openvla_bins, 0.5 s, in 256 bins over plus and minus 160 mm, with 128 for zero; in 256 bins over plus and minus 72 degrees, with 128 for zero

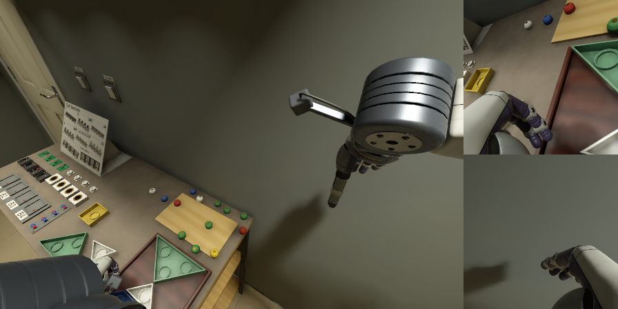R 211 51 392, 0 78 62, 59 -50 64, 96, tips 15 -12 123, 21 106 124, 4 106 125, -13 107 122, -28 104 102. L -362 387 616, 3 81 59, 21 57 -79, 16, tips 15 -31 124, 24 -62 125, 6 -62 126, -10 -41 61, -21 -38 57. Base. Camera 751, 0 -78 -62

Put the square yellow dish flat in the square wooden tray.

128 128 128 128 128 128 255 128 128 128 128 128 128 128 128 128 128 128 128 128 128 128 69 78 175 129 109 115 39 128 128 128 128 128 128 128 128 128 128 128 130 128 127 129 128 128 128
